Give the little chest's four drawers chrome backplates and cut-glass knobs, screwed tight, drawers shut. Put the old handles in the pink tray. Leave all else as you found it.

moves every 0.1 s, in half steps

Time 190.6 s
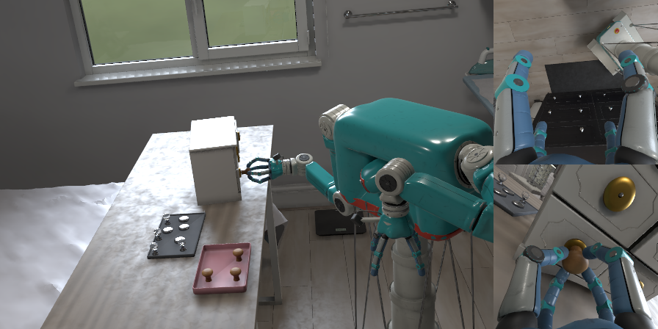C524 R480747780400500495495504600028t500479622i521500622m500520622r479500622e571756720 L568706549501600500441501581126t500573623i573500623m500427623r427500623e634675514

R502504499614500507500
R503504501614500507500
R503504501614500507500e472502499
R502504499614500507500
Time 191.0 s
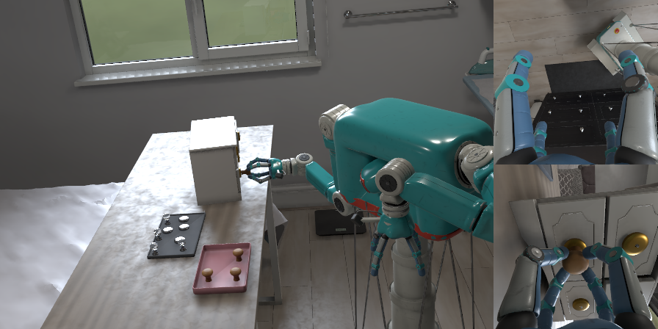C524 R480747780400500495496435576028t500479622i521500622m500520622r479500622e571756720 L568706549501600500441501581126t500573623i573500623m500427623r427500623e634675514

R500504500614502507500
R501504502597502506500t500505498i493500497m500494497r507500497
R501504502549500503500t500501500i499500500m500499500r501500500
R503504501496500499500t500498500i501500500m500501500r499500500
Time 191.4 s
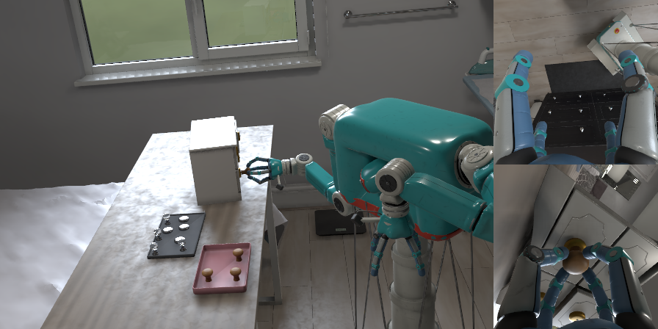C524 R480747780400500495499403523030t500479622i522500622m500522622r479500622e571756720 L568706549501600500441501581126t500573623i573500623m500427623r427500623e634675514

R506504500440500496500t500497500i503500500m500502500r497500500
R509504501401500494500t500496500i503500500m500503500r496500500e479502500
R507502502386500493500i503500500e477502501
R504500501384500493500
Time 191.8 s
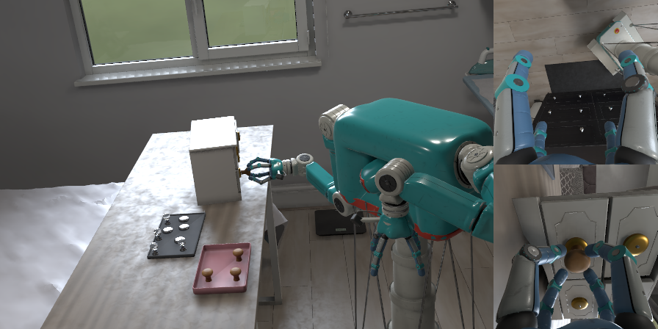C524 R480748780400500495496441581037t500475622i525500622m500524622r475500622e571756719 L568706549501600500441501581126t500573623i573500623m500427623r427500623e634675514

R504500501384500493500t500499500i502500500m500502500
R504500501384498493500t500498500i502500500m500502500r498500500
R504500501386498493500m500503500e478502503
R504502501386500493500t500498501i502500501r498500501
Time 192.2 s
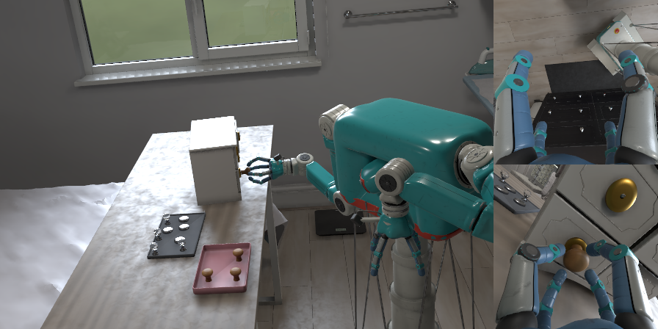C524 R481748780400500494495522597041t500473622i527500623m500527622r473500622e572756720 L568706549501600500441501581126t500573623i573500623m500427623r427500623e634675514

R502502499384500493500m500502501
R504500499384500493500
R504500501386500493500r499500500
R504502501386500493500e479502500
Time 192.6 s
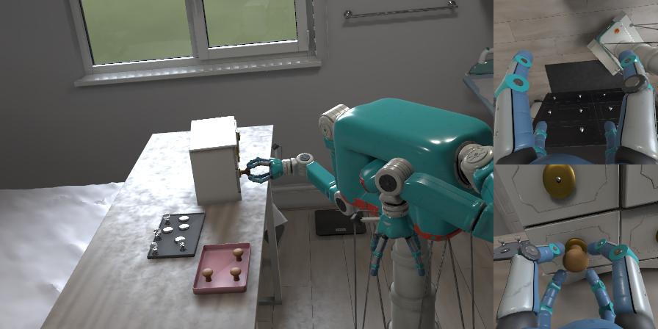C524 R481748780400500495498588547043t500472623i528500623m500528623r472500623e572756720 L568706549501600500441501581126t500573623i573500623m500427623r427500623e634675514

R504502501386500493500
R502502499386500493500t500502499i497500499m500497499r502500499
R504502499384500493500t500506498i492500497m500492497r508500497
R504502501402500496500t500505500i494500500m500495500r505500500
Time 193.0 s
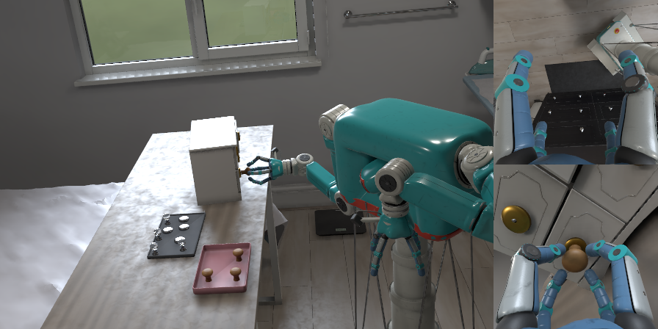C524 R481748780400500495502594466036t500475622i524500622m500524622r475500622e573756720 L568706549501600500441501581126t500573623i573500623m500427623r427500623e634675514

R503500501449500498500m500496501
Rt500503501i498500501m500498501r502500502
Rt500499500i499500500m500499500r501500500
Rt500503498i495500498m500495498r505500498
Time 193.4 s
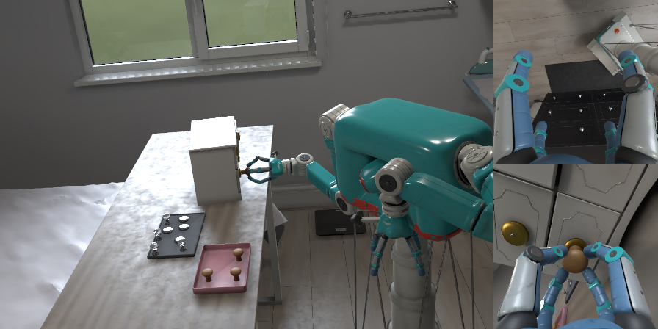C524 R480748780400500495502589454032t500477623i522500623m500522623r477500623e573755721 L568706549501600500441501581126t500573623i573500623m500427623r427500623e634675514

Rt500507496i489500495m500490495r510500495
Rt500510496i486500494m500486494r514500494
R504502501517500501500e472502499
R504502501560500504500m500488495r512500495
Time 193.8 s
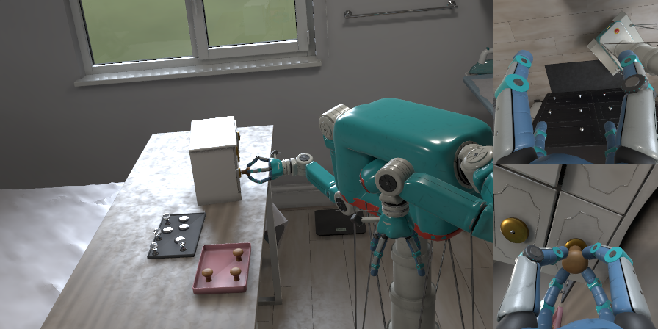C524 R480748780400500495502593464028t500478622i520500622m500520622r479500622e573755721 L568706549501600500441501581126t500573623i573500623m500427623r427500623e634675514

R504502501597500506500m500489495
R504502501612500508500
R504502501614500507500
R504502499614502507500e472504497
